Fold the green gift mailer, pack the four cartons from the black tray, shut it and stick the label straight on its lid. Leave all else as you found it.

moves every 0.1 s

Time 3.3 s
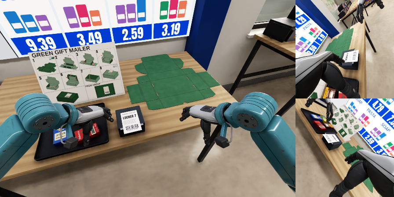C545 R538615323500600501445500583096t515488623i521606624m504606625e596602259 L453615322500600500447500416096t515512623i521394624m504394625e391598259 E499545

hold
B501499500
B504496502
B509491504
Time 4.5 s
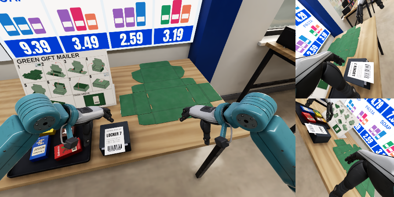C545 R538615323500600500445500583096t515488623i521606624m504606625e596602259 L453615322500600500447500415096t515512623i521394624m504394625e391598259 E499545

B548455520
B550454521
B551454521
B550454521
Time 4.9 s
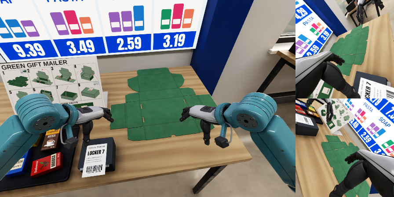C545 R538615323500600500445500583096t515488623i521606624m504606625e596602259 L453615322500600499447500415096t515512623i521394624m504394625e391598259 E499545

B549455521
B548456520
B545458519
B542460518
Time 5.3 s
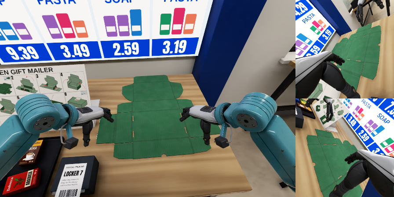C545 R538615323500600500445500583096t515488623i521606624m504606625e595602258 L453615322500600499447499415096t515512623i521394624m504394625e391598259 E499545

B539464516
B535468515
B530472513
B525476511
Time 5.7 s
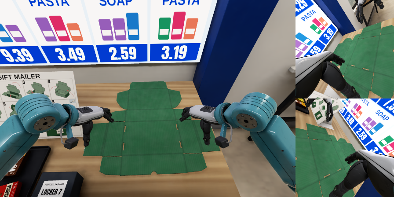C545 R538615323500600500445500583096t515488623i521606624m504606625e595602258 L453615322500600499447499415096t515512623i521394624m504394625e391598258 E499545

L500499499501500500500 B519481508
L499500500 B514487506
B508493503
hold
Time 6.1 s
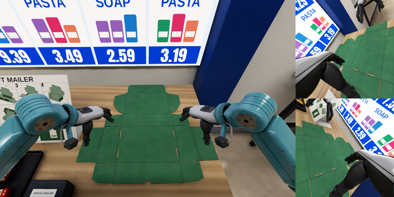C545 R538615323500600500445500583096t515488623i521606624m504606625e595602258 L453615322500600500447500415096t515512623i521394624m504394625e391598258 E499545

hold
hold
hold
hold
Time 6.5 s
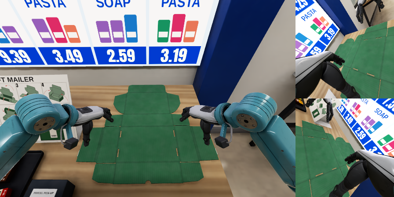C545 R538615323500600500445500583096t515488623i521606624m504606625e596602259 L453615322500600500447500415096t515512623i521394624m504394625e391598259 E499545

hold
hold
E510499
E533498
E564497
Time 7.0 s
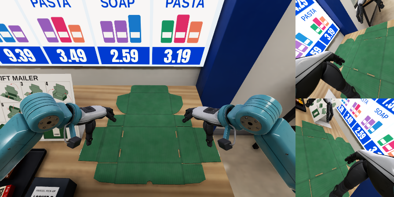C545 R542615321500600500449500586096t515488623i521606624m504606625e597603254 L457615324500600500443500418096t515512623i521394624m504394625e392598263 E502545

E596495
E622494
E639493
E644492
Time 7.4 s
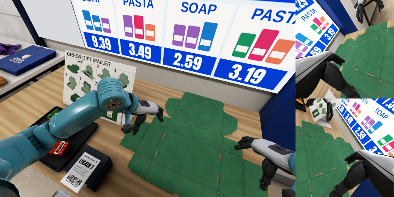C544 R578616289500600500495500600096t515488623i521606624m504606625e596603204 L505616332500600500411500454096t515512623i521394624m504394625e419598308 E530544

E638492
E621493
E595495
E560497
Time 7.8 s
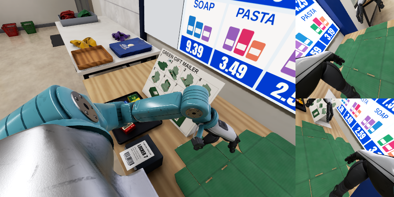C542 R596616236500600500548500588096t515488623i521606624m504606625e566604156 L557616312500600500400500508096t515512623i521394624m504394625e471599337 E562542

hold
hold
hold
hold
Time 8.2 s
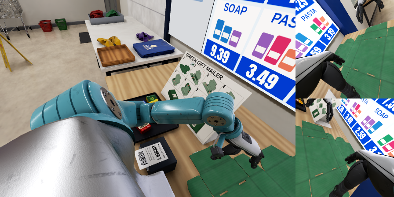C542 R596616226500600500557500582096t515488623i521606624m504606625e558604149 L565616305500600500402500519096t515512623i521394624m504394625e483599339 E568541

hold
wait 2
E489502
E464507
E431512
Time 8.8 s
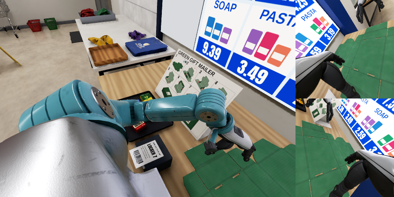C543 R597616235500600500550500587096t515488623i521606624m504606625e565603154 L558616311500600500401500510096t515512623i521394624m504394625e473599337 E563542

E400517
E380521
E375522
E386520
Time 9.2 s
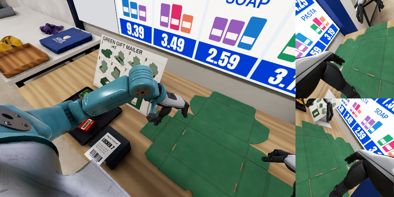C548 R582614284500600500501500600096t515488623i521606624m504606625e594602198 L511614331500600500408500460096t515512623i521394624m504394625e424597313 E534547

E411516
E446510
hold
hold
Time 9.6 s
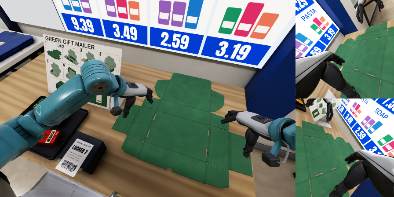C550 R567613304500600500477500597096t515488623i521606624m504606625e599601223 L487614332500600500421500439096t515512623i521394624m504394625e407596294 E520550

hold
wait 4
Li499500500m500507500
Li497500500m500533494
Li495500500m501555473
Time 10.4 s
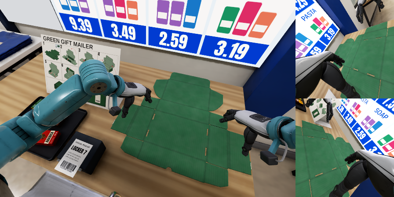C550 R567613304500600500476500597096t515488623i521606624m504606625e599601224 L486614332500600500421500439096t515512623i520394624m504406625e406596293 E519550

Li495500500m502550457
Lm502527461
hold
Lm500502492
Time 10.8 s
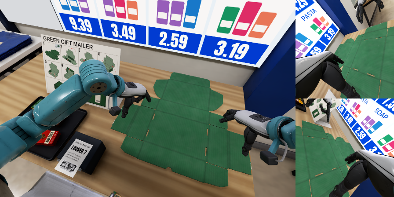C550 R567613304500600500476500597096t515488623i521606624m504606625e599601224 L486614332500600500421500439072t515512623i515395624m506456580e406596293 E519550

Lm500501494
hold
hold
hold
hold
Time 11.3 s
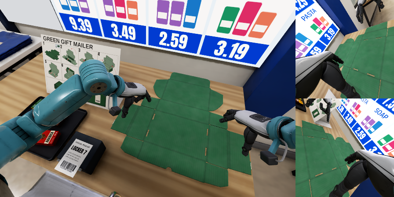C550 R567613304500600500476500597096t515488623i521606624m504606625e599601224 L486614332500600500421500439072t515512623i515395624m506457574e406596293 E519550

hold
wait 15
R493507500500493500500t500502501i500498501m500497500 L496508496500504499500t500497501i500508502
R487514500500486500500t500508501i500492501m500492500 L493517493501507498500t500492502i500514502
R484517499500483500500t500511501i500489501m500488500 L491520492501509498500t500489501i500516497
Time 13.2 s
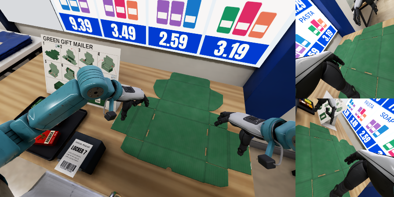C550 R563617304500600500464500593091t515493624i521599626m504601625e599601223 L485618331502600501417502444061t515507624i515406626m506457574e403596290 E519550

R484517499500483500500t500512500i500487500m500488500 L492520491501509498500t500488500i500512493
R484517500500483500500t500512500i500489500m500488500 L492520492501509498500t500491498i500510486
R484517500500483500500t500512500i500489500m500488500 L492520492501509498500t500491493i501511486
R484517500500483500500t500514500i500488500m500488500 L491519492501509498500t500488486i500505492
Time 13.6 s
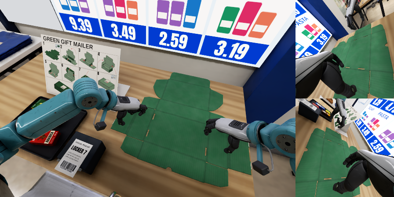C550 R556625304501600500441500581061t515508624i521585626m504585625e598602224 L481627327505600502410505456038t516493621i516422610m506457574e395595284 E519550

R485517500500484501500t500512500i500489500m500488500 L492520492501509498500t500489484i500503495
R485517500500484501500i500496500m500498500 L492520492501509497500t500491490i499498500
R484517500500483500500t500499500i500499500m500499500 L492520491501509498500t500497502i501505498m500500499
R484517500500483500500t500501500i500498500m500497500 L492519491501509498500t500500499i500502500m500500501
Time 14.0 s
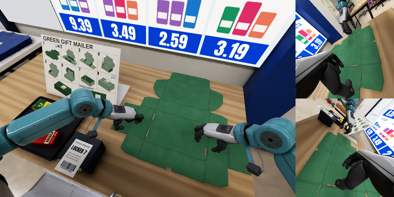C550 R549632304500600500423500563047t515516624i521578626m504579625e597602227 L478635323508600503405509469027t516483611i516425608m506457574e390592280 E519550

R484517500500484500500t501510499i500491499m500494499 L492519492500509498500t500500499i500501500m500500501
R485516499500484500500t500501500i500498500m500498500 L492519493500508498500t501490494i501506497m500500498
R486514499500486500500t500507499i500495499m500497499 L493517493501507498500t500501498i500500499m500499500
R491510500500491500500t499497500i500503500m500501500 L495511495501505499500t500501499i500501500
